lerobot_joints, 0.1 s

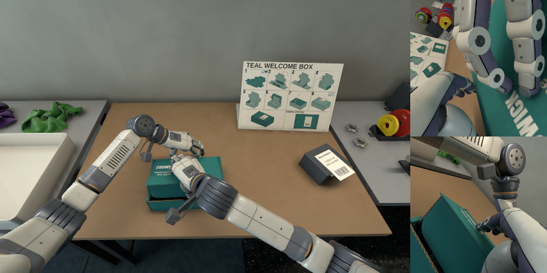R joints 25 14 -64 115 1 -63 35, 429 119 117, 25 23 -94, 72 61 34, 92, tips 14 -9 123, 22 94 127, 4 102 126, -12 104 121, -28 102 104. L joints 29 26 -28 85 71 -73 -61, 556 123 61, 9 -12 -99, -17 98 -14, 96, tips 16 10 123, 21 -97 126, 4 -106 125, -13 -107 122, -28 -103 103. Torso joints 740. Base. Head 6 48. Camera 128 8 670, 66 7 -74, 10 -99 0
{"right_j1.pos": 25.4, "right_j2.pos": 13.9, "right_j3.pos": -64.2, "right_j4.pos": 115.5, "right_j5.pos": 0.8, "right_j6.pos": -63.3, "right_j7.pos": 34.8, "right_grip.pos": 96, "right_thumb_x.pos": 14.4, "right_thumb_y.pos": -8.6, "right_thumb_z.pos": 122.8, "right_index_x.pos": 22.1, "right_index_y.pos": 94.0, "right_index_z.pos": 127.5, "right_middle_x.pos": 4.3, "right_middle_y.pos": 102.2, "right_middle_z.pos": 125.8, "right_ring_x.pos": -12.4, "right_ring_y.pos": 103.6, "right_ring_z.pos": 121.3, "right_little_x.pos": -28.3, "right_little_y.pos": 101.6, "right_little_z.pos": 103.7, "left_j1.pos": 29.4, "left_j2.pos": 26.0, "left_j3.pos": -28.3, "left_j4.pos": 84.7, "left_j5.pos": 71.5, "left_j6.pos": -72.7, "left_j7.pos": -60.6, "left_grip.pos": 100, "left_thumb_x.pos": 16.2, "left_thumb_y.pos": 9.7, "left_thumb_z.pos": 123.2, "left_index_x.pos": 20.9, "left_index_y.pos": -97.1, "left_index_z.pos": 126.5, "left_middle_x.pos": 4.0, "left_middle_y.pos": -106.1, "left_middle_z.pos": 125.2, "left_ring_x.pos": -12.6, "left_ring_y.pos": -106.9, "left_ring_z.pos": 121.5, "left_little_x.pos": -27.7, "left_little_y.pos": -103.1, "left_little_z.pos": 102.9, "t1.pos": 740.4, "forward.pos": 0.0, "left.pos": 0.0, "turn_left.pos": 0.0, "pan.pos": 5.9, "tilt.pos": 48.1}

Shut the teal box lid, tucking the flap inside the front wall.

{"right_j1.pos": 25.7, "right_j2.pos": 13.9, "right_j3.pos": -64.3, "right_j4.pos": 115.2, "right_j5.pos": 1.4, "right_j6.pos": -63.8, "right_j7.pos": 34.6, "right_grip.pos": 79, "right_thumb_x.pos": 12.5, "right_thumb_y.pos": -4.8, "right_thumb_z.pos": 123.6, "right_index_x.pos": 21.1, "right_index_y.pos": 98.2, "right_index_z.pos": 125.9, "right_middle_x.pos": 4.4, "right_middle_y.pos": 101.9, "right_middle_z.pos": 125.6, "right_ring_x.pos": -12.5, "right_ring_y.pos": 103.5, "right_ring_z.pos": 121.3, "right_little_x.pos": -28.4, "right_little_y.pos": 101.7, "right_little_z.pos": 103.7, "left_j1.pos": 29.4, "left_j2.pos": 26.0, "left_j3.pos": -28.3, "left_j4.pos": 84.7, "left_j5.pos": 71.5, "left_j6.pos": -72.7, "left_j7.pos": -60.7, "left_grip.pos": 100, "left_thumb_x.pos": 14.8, "left_thumb_y.pos": 12.1, "left_thumb_z.pos": 122.8, "left_index_x.pos": 21.9, "left_index_y.pos": -97.2, "left_index_z.pos": 126.1, "left_middle_x.pos": 3.6, "left_middle_y.pos": -106.0, "left_middle_z.pos": 125.4, "left_ring_x.pos": -12.5, "left_ring_y.pos": -106.3, "left_ring_z.pos": 121.6, "left_little_x.pos": -28.6, "left_little_y.pos": -104.1, "left_little_z.pos": 102.0, "t1.pos": 740.3, "forward.pos": -0.1, "left.pos": 0.1, "turn_left.pos": 0.0, "pan.pos": 6.0, "tilt.pos": 48.1}
